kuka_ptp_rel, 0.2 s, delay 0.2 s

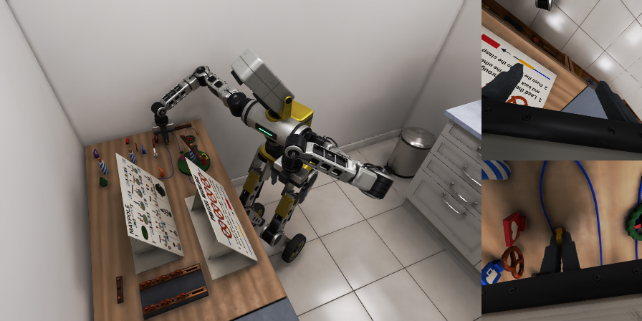R joints 72 102 -90 98 -89 71 114, 278 -561 28, 0 0 -100, -88 48 0, 5. L joints 133 65 -93 120 125 -111 61, 299 260 314, 0 0 -100, 0 100 0, 110. Torso joints 341. Base. Camera 891 604 1147, -50 -48 -72, -69 72 -1

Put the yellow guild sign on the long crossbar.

R: PTP_REL {A1 1.08, A2 1.44, A3 4.68, A4 2.59, A5 0.50, A6 5.65, A7 1.36}
R: GRIP(0.0)
L: PTP_REL {A1 -0.03, A2 -0.07, A3 -0.02, A4 -0.06, A5 -0.02, A6 0.02, A7 0.00}
